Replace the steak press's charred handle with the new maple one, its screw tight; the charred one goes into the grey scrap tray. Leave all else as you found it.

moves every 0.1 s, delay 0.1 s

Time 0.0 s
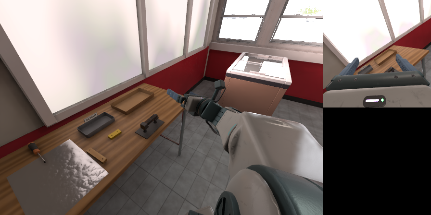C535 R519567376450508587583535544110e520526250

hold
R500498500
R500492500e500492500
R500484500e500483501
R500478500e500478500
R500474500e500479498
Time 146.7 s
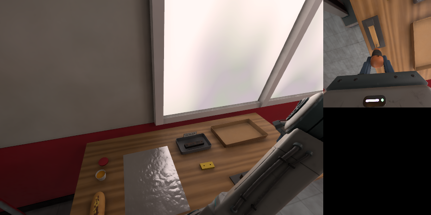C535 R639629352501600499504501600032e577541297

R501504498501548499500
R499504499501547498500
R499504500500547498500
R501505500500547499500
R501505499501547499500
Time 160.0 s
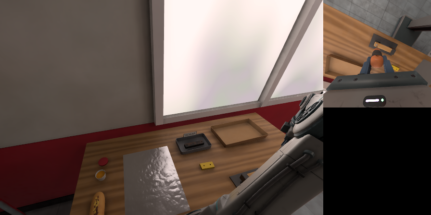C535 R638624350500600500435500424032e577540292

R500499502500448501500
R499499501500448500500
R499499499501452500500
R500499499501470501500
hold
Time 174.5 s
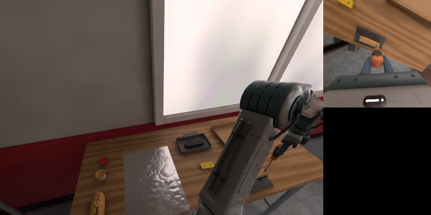C535 R639630351501600500577500563032e563542316

R500505502500528499500
R501505501501528499500
R501505501501528499500
R501505501501528499500
R501505502500528499500
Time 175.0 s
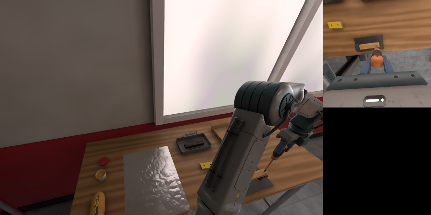C535 R639630351500600499599500517032e561543320

R501505500501528499500
R501505500501528499500
R499505500501528498500
R499504501500528498500
R501505501500528499500
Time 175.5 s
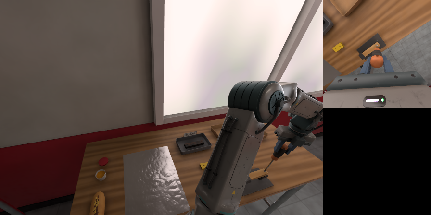C535 R638631350501600500594500466032e559545323

R502505501500528500500
R500505501500528499500
R500505501500522499500
R500504500500511499500
hold
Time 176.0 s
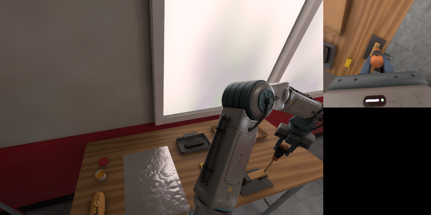C535 R639631350501600500570500428032e557546327

hold
R500504501
R500497501
R500492501
R500490500500490500500
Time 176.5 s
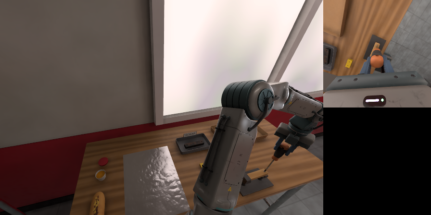C535 R638630350501600500569499428032e556546326

R499492499500472500500
R499495500500457500500
R500497499500451500500
R501499500500449501500
R501499500500449501500
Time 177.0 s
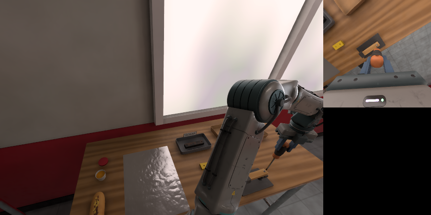C535 R638627350501600500599499485032e558543322

R499499500500449500500
R499498500500449500500
R499498500500448500500
R501500500500448501500
R500499500500448501500
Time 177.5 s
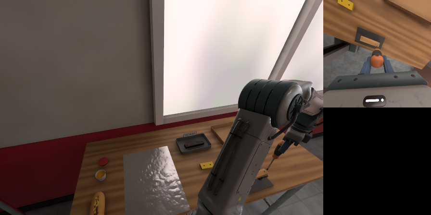C535 R638626350501600500569499573032e561541315

R500498500500449501500
R498498500500449500500
R499499500500448500500
R500499500500448501500
R500499500500449501500
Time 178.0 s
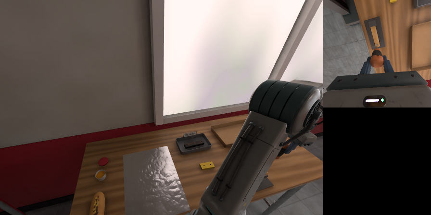C535 R638626350501600500479501598032e564539310

R501499499501449501500
R500499499501448501500
R499499500500448500500
R499499500500448500500
R500499501500449501500
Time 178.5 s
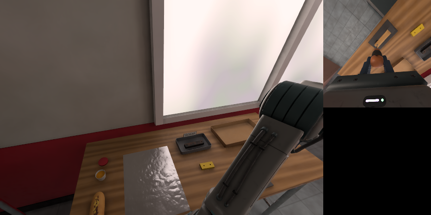C535 R638625350501600500408501538032e567539305

R500499500500449501500
R499499498501448500500
R498498499501448500500
R500498501500449501500
R501499501500449501500
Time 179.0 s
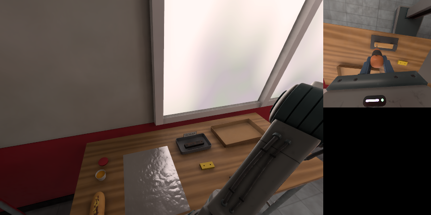C535 R638624350501600500416501446032e570538301

R500500501500448501500e508501489
R498499498501448500500
R500498499501448501500
R500499501500449501500
R501500501500460501500
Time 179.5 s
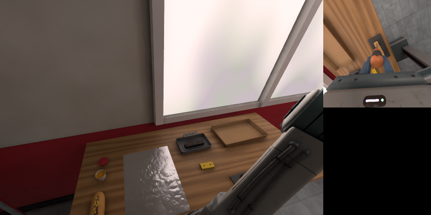C535 R638624350500600500497500400032e574539296

R499499499501480500500
hold
R500499500500500500500
hold
hold
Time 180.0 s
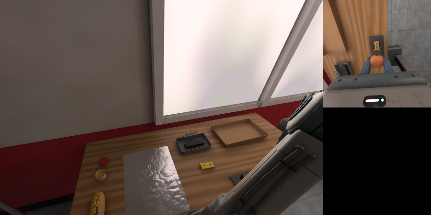C535 R638624350500600500524500403032e575539294

hold
hold
hold
R500502500
R500510500
R501518500
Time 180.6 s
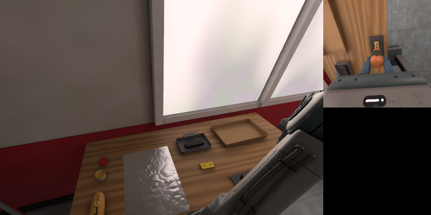C535 R638624350500600500523500403032e575539294

R501515500
R500508500
R499504500
R499504500
hold
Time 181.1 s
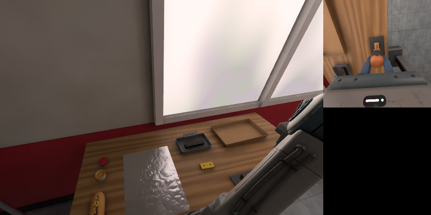C535 R638630350501600500523500403032e576540295

R500504500
hold
hold
R498504499500506500500
R498505499500517500500
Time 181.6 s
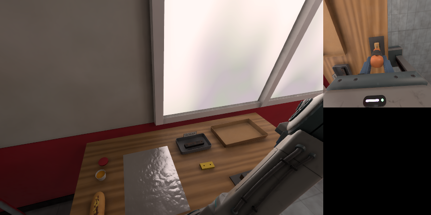C535 R638630350501600500522500403032e577541295

R500505500499525501500
R499505501499527501500
R499506501499528501500
R498506500500528500500
R498506500500528500500
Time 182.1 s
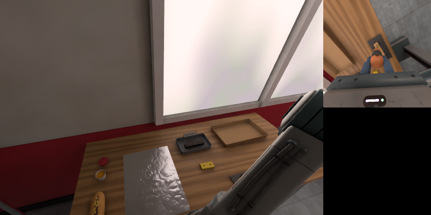C535 R638630351501600500477500403032e575540298

R499506500500528501500
R499506500500528501500
R499506501500528501500
R500505501500528501500
R500505501500528501500
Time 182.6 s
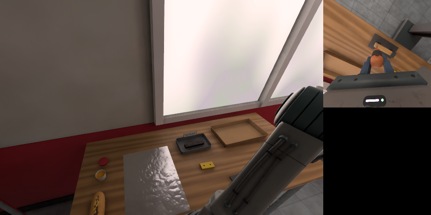C535 R638630350501600500432501427032e573540300

R498504501500528500500
R499505501500528500500
R499505501500528500500
R500505502500528501500
R499505502500528500500
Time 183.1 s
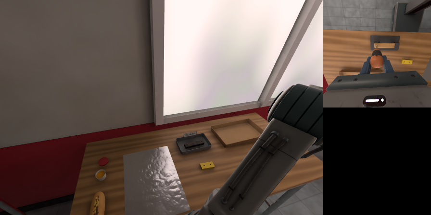C535 R638630351501600500405501469032e571540303

R499505502500528500500
R500506502500529500500
R500506502500529500500
R499506501500529500500
R501505500500529501500
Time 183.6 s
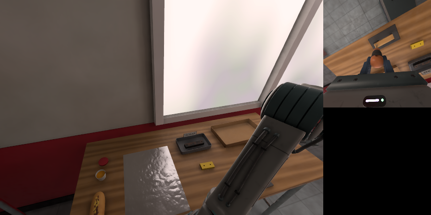C535 R638630351501600499402501519032e569540306

R501505500500525501500
R499505500500518500500
R499506500500513500500
R500506500500511501500
R499506500500511501500
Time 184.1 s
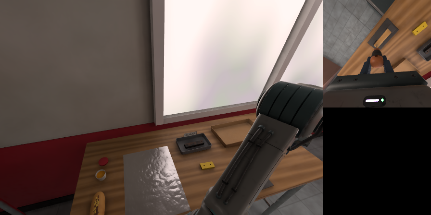C535 R638631351501600500414501550031e568540308

R499506500500511501500
R499506500500511501500
R499505500500511501500
R499506500500511501500
R499506500500511501500
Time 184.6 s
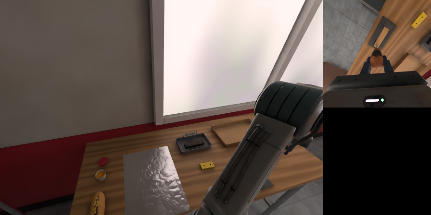C535 R638631351502600500423501564031e567540309

R499505500500511501500
R500506500500512502500
R500506500500512502500
R499506500500512501500
R499506500500511501500
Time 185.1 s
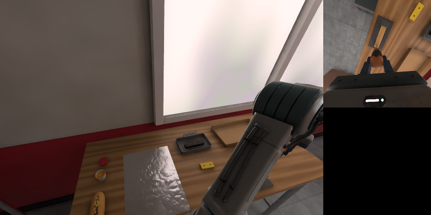C535 R638631351501600500435501576031e566540310

R499506500500511501500
R499506501500512501500
R499506501500512501500
R499506501500512501500
R500505501500512502500
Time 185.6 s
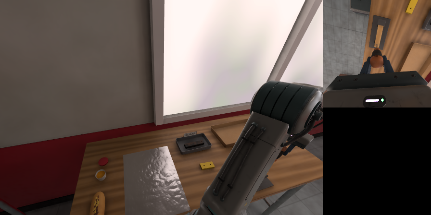C535 R638631351502600500449501586031e566540311

R500505501500512502500
R499506501500512501500
R499506501500512501500
R498505500501512501500
R499505500501512501500
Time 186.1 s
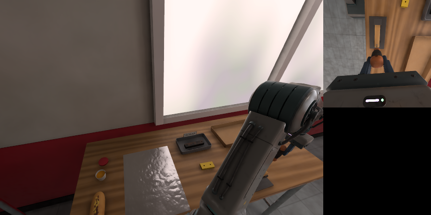C535 R638631352501600499464501593031e565541312

R499506500501512501500
R499506502500512501500
R498505502500512501500
R498506500501513501500
R500500501500498500500
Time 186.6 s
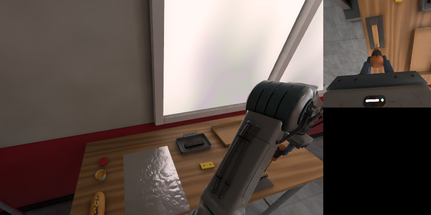C535 R638631351502600499480502598031e564541313

hold
hold
hold
hold
R500496500
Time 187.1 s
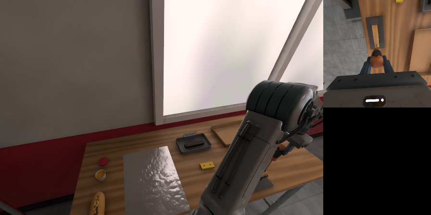C535 R638631352502600499477502597031e564541313

R498491500
R490482503499497500500
R479476506498494500500
R465484510497490500500
R453496512496487500500
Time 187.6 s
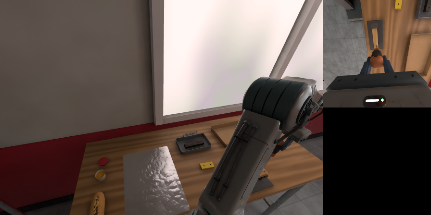C535 R632623353502600497471504596031e560538311

R448503515495486500500
R446504515495485500500
R448503515495485501500
R448503514495486501500
R449503515495486502500
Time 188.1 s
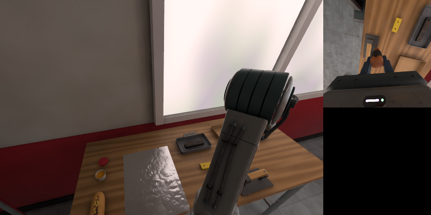C535 R604624362504599489446512583031e547533308

R449503515495486502500
R449503515495486502500
R448503515495486502500
R448503515495485502500
R447503515495485502500
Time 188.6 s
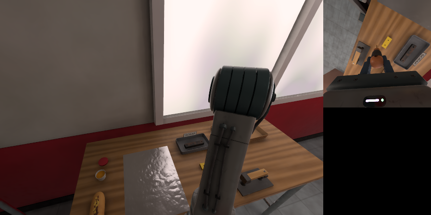C535 R575626370505598481426517565031e538531309

R448503516494486503500
R449503516494486503500
R449503515495486503500
R448503515495486503500
R449502514495486504500
